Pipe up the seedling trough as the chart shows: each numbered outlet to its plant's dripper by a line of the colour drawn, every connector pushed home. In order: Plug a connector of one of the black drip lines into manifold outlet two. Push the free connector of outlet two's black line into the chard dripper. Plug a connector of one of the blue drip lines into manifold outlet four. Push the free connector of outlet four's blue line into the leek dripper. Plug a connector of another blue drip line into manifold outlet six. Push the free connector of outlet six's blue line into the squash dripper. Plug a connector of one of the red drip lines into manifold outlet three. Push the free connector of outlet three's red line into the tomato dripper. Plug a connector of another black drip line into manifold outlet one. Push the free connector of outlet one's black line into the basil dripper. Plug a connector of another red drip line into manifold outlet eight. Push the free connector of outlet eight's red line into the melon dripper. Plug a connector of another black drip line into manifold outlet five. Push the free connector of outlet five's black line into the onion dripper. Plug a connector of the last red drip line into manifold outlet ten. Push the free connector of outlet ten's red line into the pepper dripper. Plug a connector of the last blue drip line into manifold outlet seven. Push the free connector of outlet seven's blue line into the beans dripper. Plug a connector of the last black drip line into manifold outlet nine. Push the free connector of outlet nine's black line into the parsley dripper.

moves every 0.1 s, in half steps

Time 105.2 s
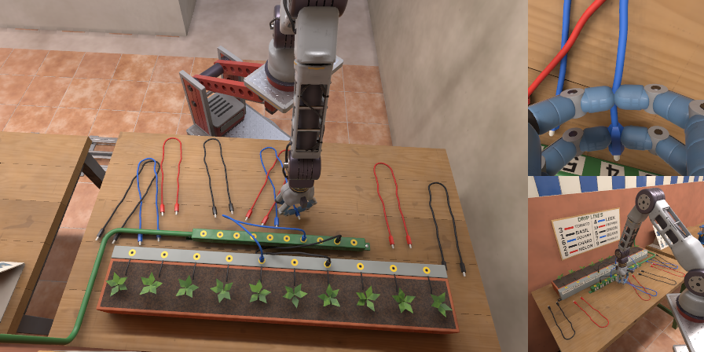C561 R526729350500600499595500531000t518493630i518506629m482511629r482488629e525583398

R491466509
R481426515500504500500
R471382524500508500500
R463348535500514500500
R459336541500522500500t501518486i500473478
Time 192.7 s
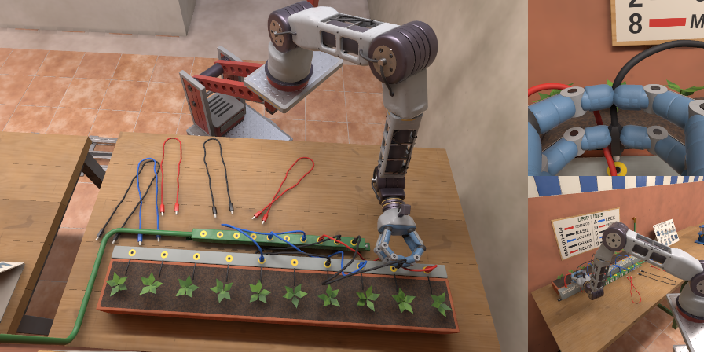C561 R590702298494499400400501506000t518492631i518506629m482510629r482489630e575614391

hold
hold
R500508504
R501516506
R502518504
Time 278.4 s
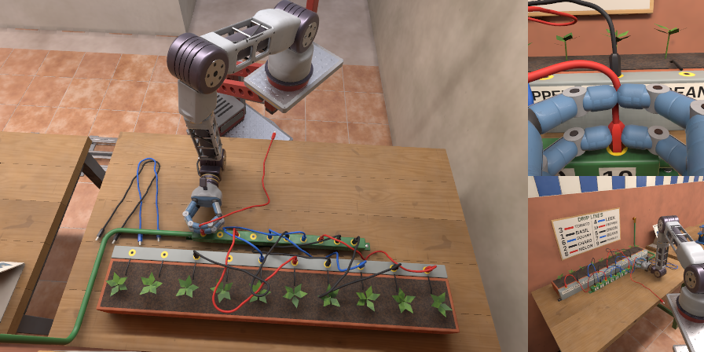C561 R457719326494499400400501506000t519494629i518508631m482511630r482489629e464625393

R501500502
R500498500
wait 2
Rt500516488i500473478m500475482r500525482
R500500500t500506494i500485488m500485490r500515491
Rt500495500i500501497m500499499r500501499
Rt500491501i500508499m500504501r500496501
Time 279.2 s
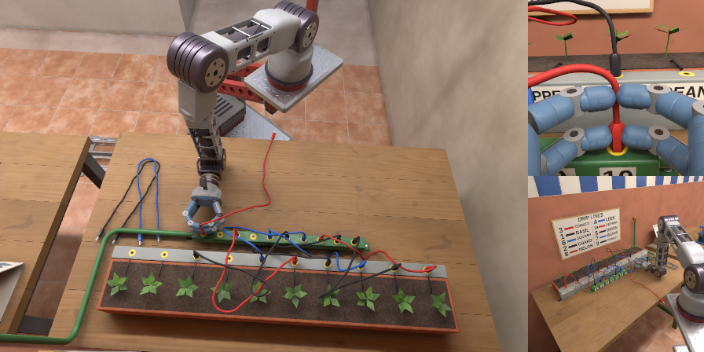C561 R457719326494499400400501506002t518491629i518509631m482512630r482488629e464624393

Rt500491502i500509499m500505501r500495501
Rt500493502r500495502
Rt500498501i500503501r500498501
Rm500501500
R500500504
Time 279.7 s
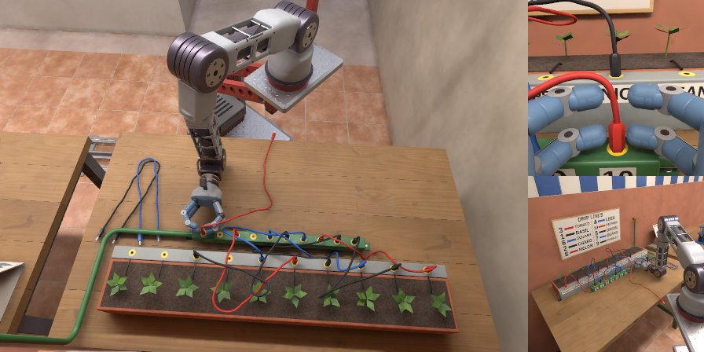C561 R457719326494499400400501506017t518484631i518517631m482516631r482484631e464624393

R501500511
R501500522t500497500i500502500m500503500r500497500
R502498532t500496500i500504500m500504500r500496500
R502486532506502499500t500497500i500502500m500502500r500497500
R504468523518504501500t500496500i500505500m500504500r500495500
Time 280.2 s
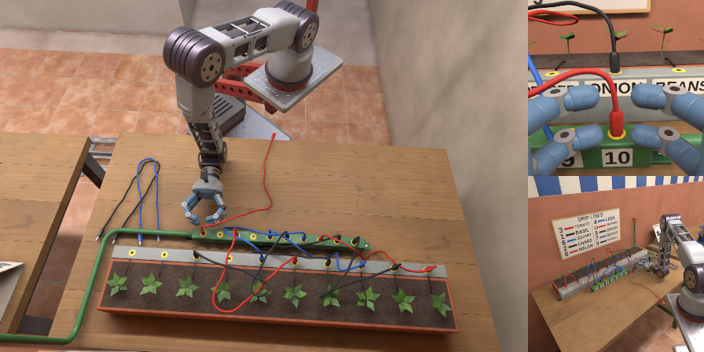C561 R457717332493502400400501507023t518480631i518519631m482519631r482481631e462622395

R509440509530506504500t500493500i500507500m500507500r500493500
R512410503536508508500t500492500i500508500m500508500r500492500
R521390502539510509500m500506500
R529386506540512506500
R540396519543514502500
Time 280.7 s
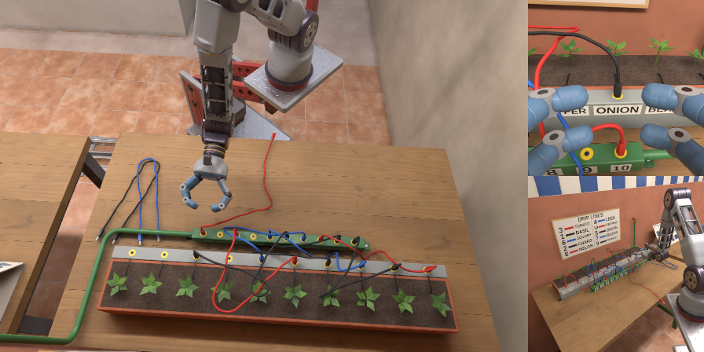C561 R462694334484533407401492514039t518472631i518527631m482527631r482472631e481585409

R552416542547514498500
R562448564551516492500t500500499
R565484580551514487500
R564514587548512485500
R560534592545510484500
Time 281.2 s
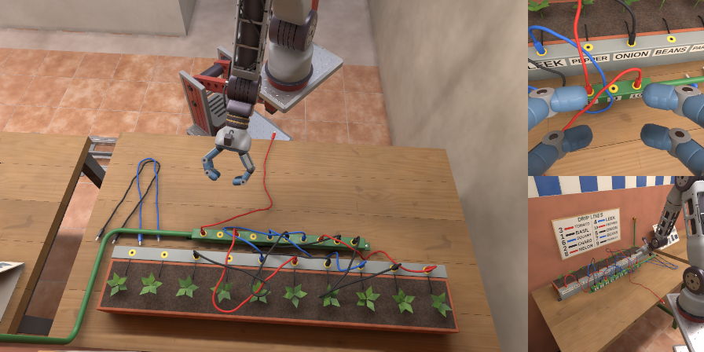C561 R477688352479569430403493522040t518472630i518527631m482528631r482472631e507561434

R557546591545510484500
R553556586545508484500
R552562584544506482500
R548566581544506482500
R548568581545506484500
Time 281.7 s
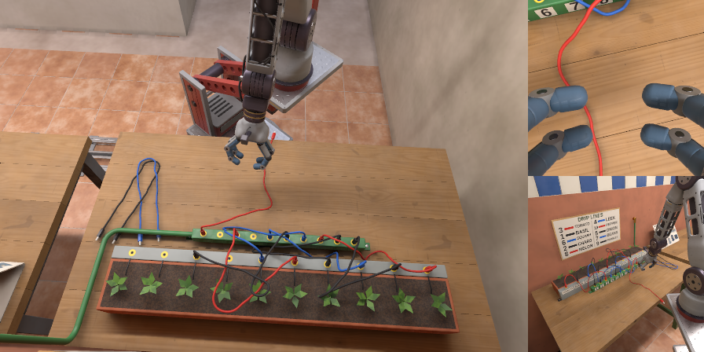C561 R491703375488592462404498527040t518472630i518527631m482528631r482472631e512558437

R546572576545506484500
R541570571545506484500
R534568559543506484500
R527558545536506488500
R517546527523502492500
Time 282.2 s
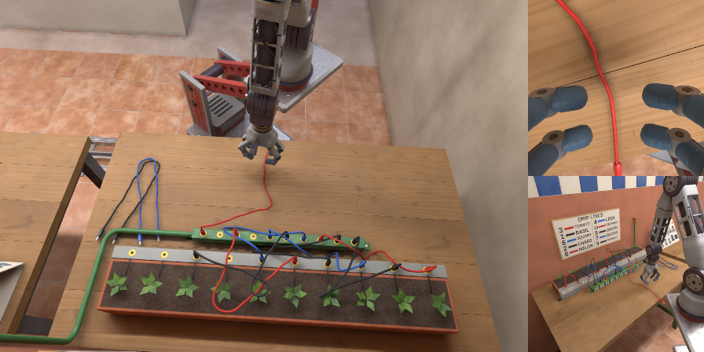C561 R500719391499600497405500532040t518472630i518527631m482528631r482472631e510565423

R507528515512500497500
R501514506
R501504502502500499500
R500500500
hold
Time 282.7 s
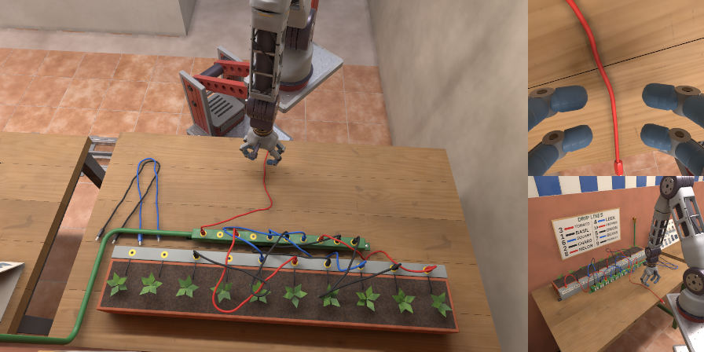C561 R501722393500600500405500531040t518472630i518527631m482528631r482472631e508568419

hold
R504508498500490500500t500503501i500497500m500497500r500503500
R505520498500478500500t500507501i500494500m500495500r500506500
R509534496500462500500t500510500m500495499
R510542498500456500500t500503500i500494500m500495500r500506500
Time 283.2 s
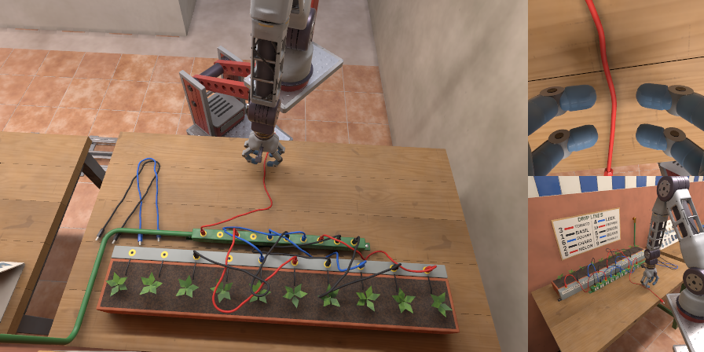C561 R502727392500600500401500513027t518480631i518522631m482523631r482477631e508571415

R508548498500468500500t500501500i500494500m500495500r500506500
R504546498500486500500t500500499m500495500
R501536497500496500500t500502500
R499524498t500501500m500499500
R500516500t500503498i500493496m500493497r500507496
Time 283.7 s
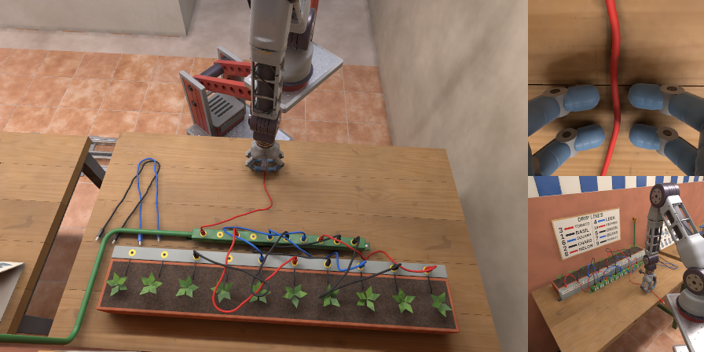C561 R503736392500600500400500502020t518481631i518517631m482518630r482483631e506579405

R500512500t500501500i500498500m500499500r500502500
Rt500503500i500496500m500496500r500504500
Rt500504502i500497502m500497502r500503502
Rt500504501i500496501r500504501
Rt500504501i500496501m500496501r500504501
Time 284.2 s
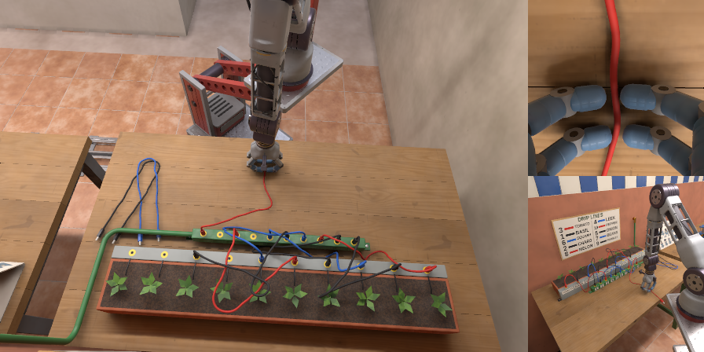C561 R503737392500600500400500503009t518486630i518511630m482512630r482489630e506579404

Rt500504500i500496500m500496500r500504500
Rt500504500i500496500m500496500r500504500
Rt500504500i500496500m500496500r500504500
Rt500504501i500496501m500496501r500504501
Rt500504500i500495500m500495500r500505500
